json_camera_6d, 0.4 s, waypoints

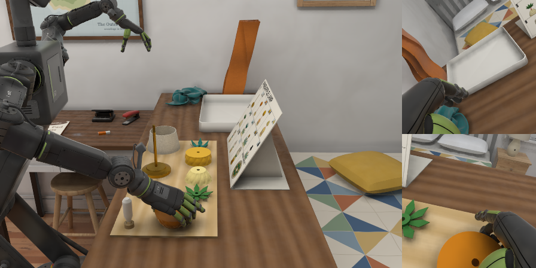R -75 219 1094, 10 67 74, 98 6 -19, 96, tips 17 -9 123, 23 126 113, 3 94 124, -14 90 122, -28 84 109. L -298 -386 1771, 1 93 38, -99 5 -10, 96, tips 15 12 123, 21 -106 124, 4 -106 125, -13 -107 122, -28 -104 102. Base. Camera 650, -1 -93 -38
{"right": {"position": [-0.075, 0.219, 1.094], "rotation": [0.166, -0.741, 0.651, 0.981, 0.056, -0.187], "gripper": 0.096, "thumb": [0.017, -0.009, 0.123], "index": [0.023, 0.126, 0.113], "middle": [0.003, 0.094, 0.124], "ring": [-0.014, 0.090, 0.122], "little": [-0.028, 0.084, 0.109]}, "left": {"position": [-0.298, -0.386, 1.771], "rotation": [0.112, 0.373, -0.921, -0.994, 0.054, -0.098], "gripper": 0.096, "thumb": [0.015, 0.012, 0.123], "index": [0.021, -0.106, 0.124], "middle": [0.004, -0.106, 0.125], "ring": [-0.013, -0.107, 0.122], "little": [-0.028, -0.104, 0.102]}, "base": [0.000, 0.000, 0.000]}

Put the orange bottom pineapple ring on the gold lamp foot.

{"right": {"position": [-0.114, 0.085, 1.151], "rotation": [0.164, -0.750, 0.641, 0.982, 0.060, -0.182], "gripper": 0.089, "thumb": [0.012, 0.000, 0.124], "index": [0.023, 0.126, 0.113], "middle": [0.003, 0.082, 0.123], "ring": [-0.012, 0.078, 0.122], "little": [-0.028, 0.084, 0.109]}, "left": {"position": [-0.298, -0.386, 1.771], "rotation": [0.111, 0.372, -0.922, -0.994, 0.054, -0.099], "gripper": 0.096, "thumb": [0.015, 0.012, 0.123], "index": [0.021, -0.106, 0.124], "middle": [0.004, -0.106, 0.125], "ring": [-0.013, -0.107, 0.122], "little": [-0.028, -0.104, 0.102]}, "base": [0.000, 0.000, 0.000]}
